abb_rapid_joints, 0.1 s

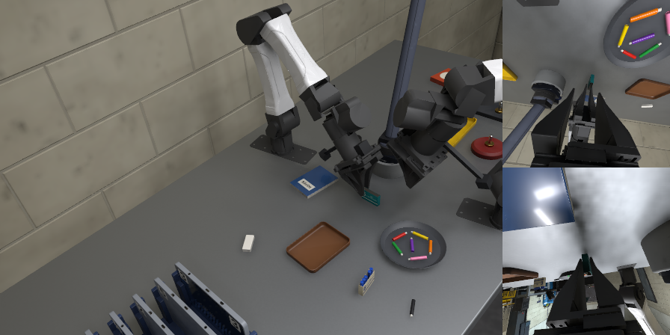R joints 75 -14 148 6 89 -2, 135 -11 20, 14 63 -76, -97 22 0, 14. L joints 54 -30 129 60 68 -44, 143 121 114, -12 -48 -87, 98 -22 -1, 40. Camera 909 357 792, -57 -54 -62, -59 79 -14
T_ROB_R: MoveAbsJ [75.0,-14.0,147.8,5.9,88.7,-1.7], vmax, fine, tool0;
T_ROB_R: g_MoveTo 14.0;
T_ROB_L: MoveAbsJ [54.4,-30.0,129.4,60.2,67.7,-44.1], vmax, fine, tool0;
T_ROB_L: g_MoveTo 39.5;

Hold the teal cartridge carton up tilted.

! wait
